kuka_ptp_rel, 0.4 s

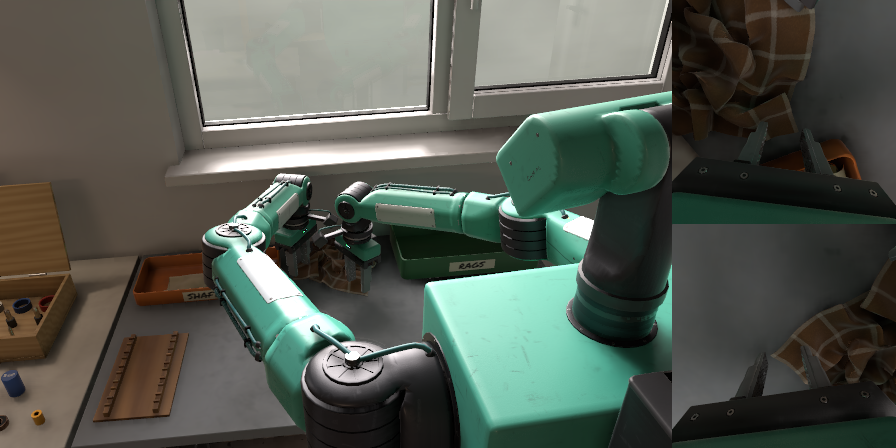R joints 83 -16 -99 33 93 -81 -68, 703 146 36, -1 0 -100, 89 46 -1, 44. L joints 84 23 -97 44 92 -78 -107, 798 275 34, 1 0 -100, -79 62 -1, 44. Torso joints 576. Base. Camera -316 307 829, 85 -10 -52, -14 -99 -4

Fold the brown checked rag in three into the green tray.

R: PTP_REL {A1 -0.18, A2 -0.33, A3 0.01, A4 -0.71, A5 -0.04, A6 0.04, A7 -0.37}
L: PTP_REL {A1 -0.15, A2 -0.45, A3 0.23, A4 -1.15, A5 0.46, A6 -0.67, A7 -0.75}
